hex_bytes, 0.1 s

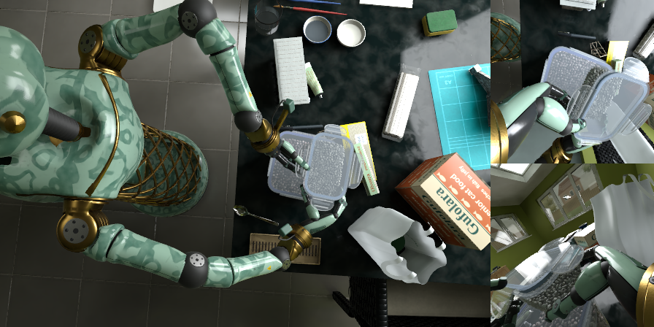R 187 912 36, 11 26 96, 99 -1 -11, 77, tips 12 -15 101, 18 75 106, 3 75 106. L 127 870 87, 79 20 -57, 20 -98 -6, 21, tips 14 -22 104, 17 -56 106, 3 -56 105. Camera 1083, -1 99 11, 100 1 0

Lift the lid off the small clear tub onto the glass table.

8008008008008008003978008008008008008008008008007E88167EE784750840BD57F47FF803800800800800800800
